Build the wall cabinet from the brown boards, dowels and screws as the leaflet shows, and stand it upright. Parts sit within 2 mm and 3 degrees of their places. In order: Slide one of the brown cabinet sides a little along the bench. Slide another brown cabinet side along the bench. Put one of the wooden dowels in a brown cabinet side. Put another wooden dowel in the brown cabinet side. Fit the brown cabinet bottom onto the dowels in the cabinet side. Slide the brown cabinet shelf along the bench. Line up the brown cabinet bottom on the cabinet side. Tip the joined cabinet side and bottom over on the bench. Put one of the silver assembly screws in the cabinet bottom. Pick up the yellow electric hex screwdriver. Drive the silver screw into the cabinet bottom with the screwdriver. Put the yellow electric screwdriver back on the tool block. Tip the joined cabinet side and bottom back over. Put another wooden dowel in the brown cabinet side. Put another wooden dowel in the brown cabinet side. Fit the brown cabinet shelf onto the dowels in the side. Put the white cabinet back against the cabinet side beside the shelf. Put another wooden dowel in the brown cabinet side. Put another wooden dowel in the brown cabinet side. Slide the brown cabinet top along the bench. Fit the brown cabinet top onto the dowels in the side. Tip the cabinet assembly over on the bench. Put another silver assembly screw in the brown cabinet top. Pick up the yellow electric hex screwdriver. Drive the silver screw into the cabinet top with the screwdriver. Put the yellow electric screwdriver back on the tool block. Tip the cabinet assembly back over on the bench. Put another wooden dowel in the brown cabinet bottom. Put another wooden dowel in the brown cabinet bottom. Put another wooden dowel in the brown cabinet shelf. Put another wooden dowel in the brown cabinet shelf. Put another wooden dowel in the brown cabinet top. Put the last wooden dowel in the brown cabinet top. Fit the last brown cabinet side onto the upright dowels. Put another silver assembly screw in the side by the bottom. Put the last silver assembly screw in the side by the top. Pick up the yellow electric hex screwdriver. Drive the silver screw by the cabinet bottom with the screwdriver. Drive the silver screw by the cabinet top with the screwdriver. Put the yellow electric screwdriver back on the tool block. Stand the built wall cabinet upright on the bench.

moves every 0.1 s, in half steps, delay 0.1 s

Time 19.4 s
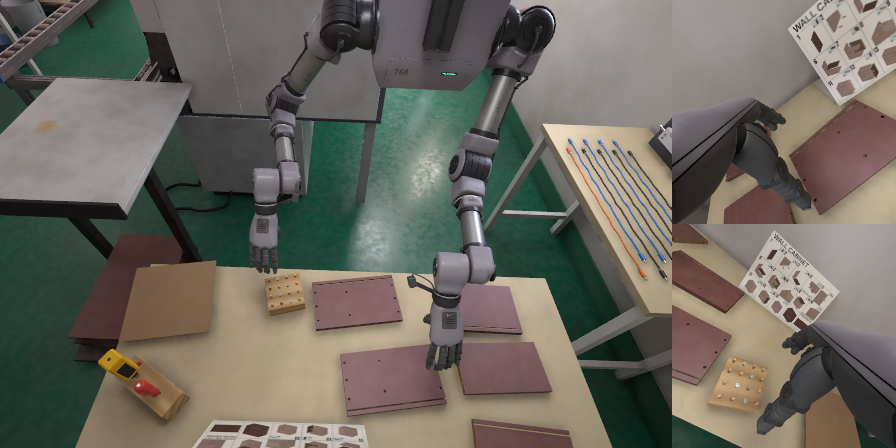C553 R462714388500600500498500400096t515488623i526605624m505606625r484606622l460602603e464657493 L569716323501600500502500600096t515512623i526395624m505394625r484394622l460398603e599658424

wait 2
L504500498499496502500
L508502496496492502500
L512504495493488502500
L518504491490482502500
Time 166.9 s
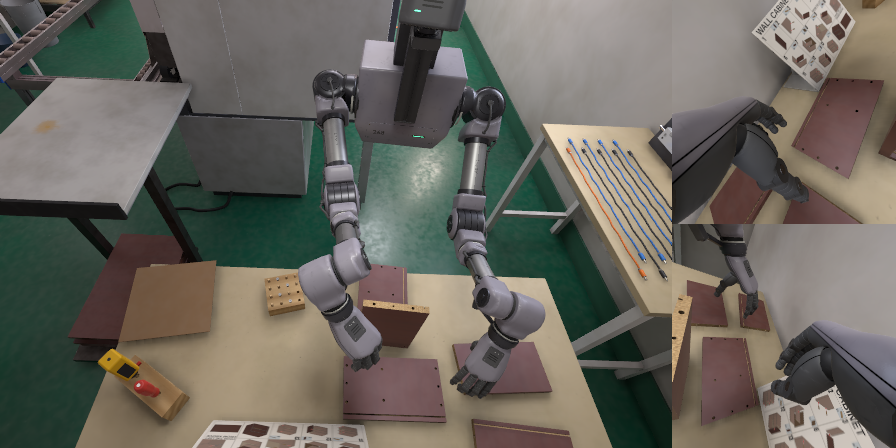C553 R522689311503600498574497432016t515531625i522562625m505562625r488563621l468564610e511669401 L596725311502599511551490585096t515508624i526397625m505398626r484398622l461402605e607696403

L584560508507466495500m500497500l500498499
L582558508505468494500
L580558507504468495500
L584562508505466497500
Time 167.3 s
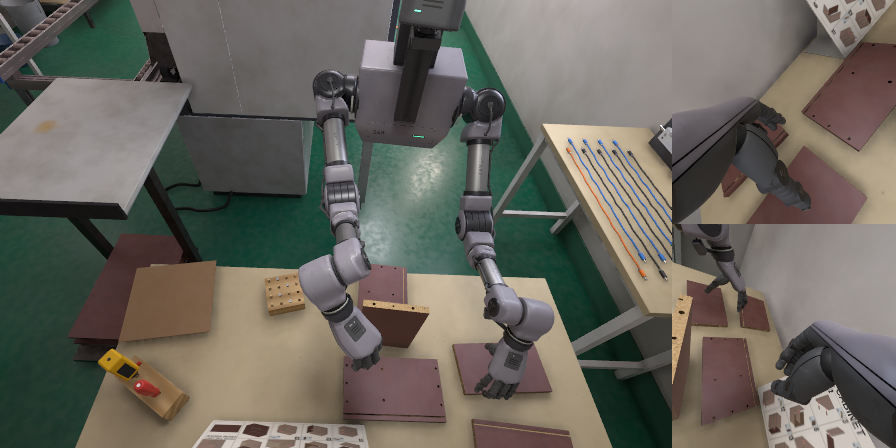C553 R522689311503600498574497432016t515531625i522562625m505562625r488563621l468564610e511669401 L614738313502599515528485595096t515512623i526394624m505393625r484394622l460398603e615700407

L587560508505466497500
L583558507505468494500
L567548507504472495500
L549534504503478497500
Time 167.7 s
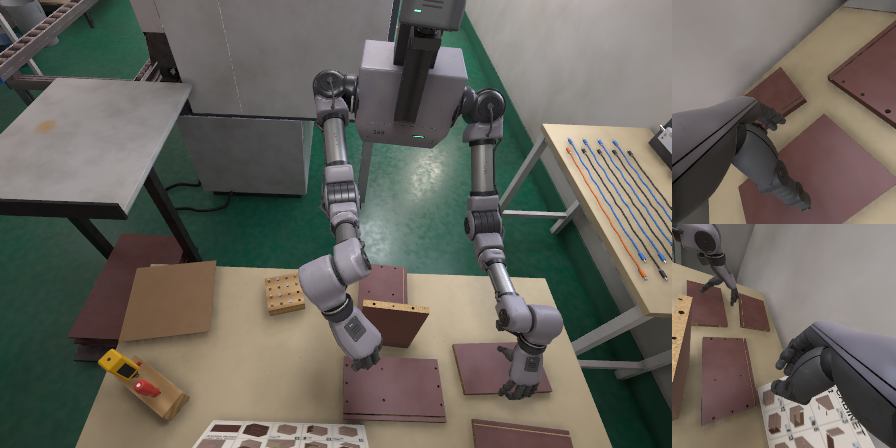C553 R522689311503600498574497432016t515531625i522562625m505562625r488563621l468564610e511669401 L632751314500598520504480598096t515512623i526394624m505393626r484394622l460398603e622701408

L527518502
hold
hold
hold
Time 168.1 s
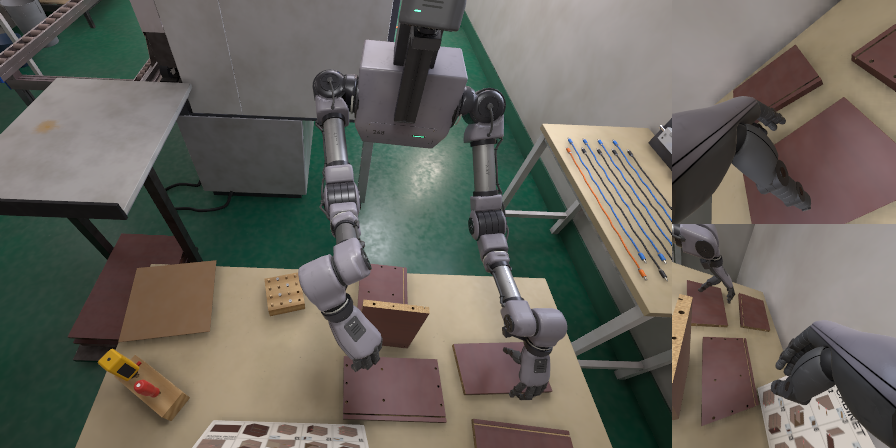C553 R522689311502600498574497432016t515531625i522562625m505562625r488563621l468564610e511669401 L637754315499598521497479598096t515512623i526394624m505393626r484394622l460398603e624701408

hold
hold
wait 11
L499512502
L499526502
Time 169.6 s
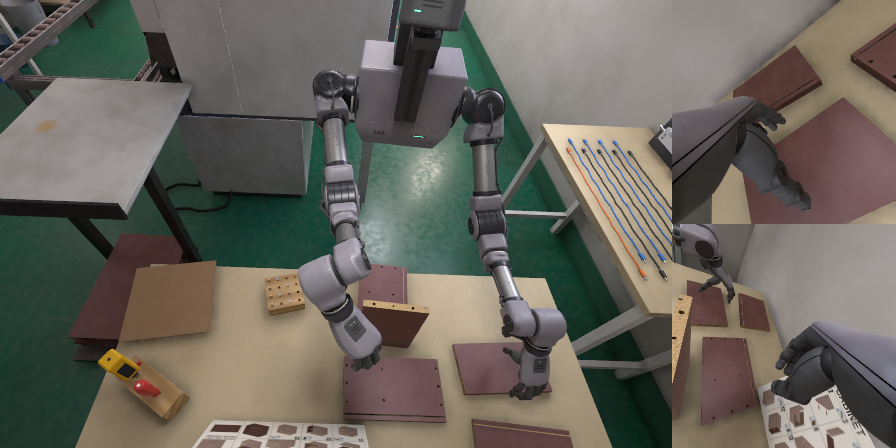C553 R522689311502600498574497432016t515531625i522562625m505562625r488563621l468564610e511669401 L636754315499598521497479598096t515512623i526394624m505393626r484394622l460398603e623701408

L497536503
L497538503
L499534502
L500526503
